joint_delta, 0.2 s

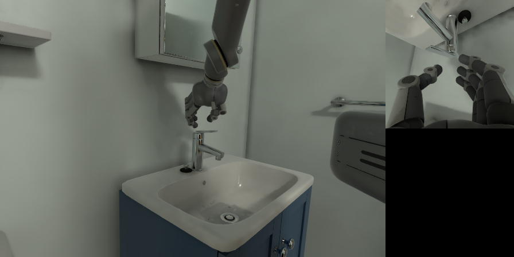R joints -57 37 -35 111 20 -6 -75, 707 255 1054, 72 5 -69, -5 100 2, 34, tips 0 -30 176, 30 28 178, 0 28 178, -30 28 178. Torso joints 841. Camera -112 365 1132, 99 -9 -15, -9 -100 4

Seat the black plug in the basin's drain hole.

R373574387501579492542501t500500500i500500500m500500500r500500500
